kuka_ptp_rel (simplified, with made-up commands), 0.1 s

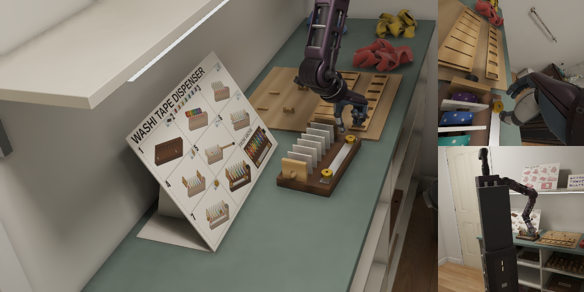R joints -2 70 -60 85 -105 66 9, 103 -427 79, 0 5 -100, -100 -5 0, 34, tips 12 16 104, 20 62 105, 5 63 105, -9 35 54, -18 33 49. Torso joints 928. Base. Camera 847 486 785, -33 -78 -53, -87 47 -14

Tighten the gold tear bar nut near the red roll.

PTP_REL {A1 0.18, A2 -0.14, A3 0.03, A4 -0.05, A5 -0.05, A6 0.22, A7 0.06}
GRIP(34.1)
SET_index({index_x 0.1, index_y 1.1, index_z 0.0})
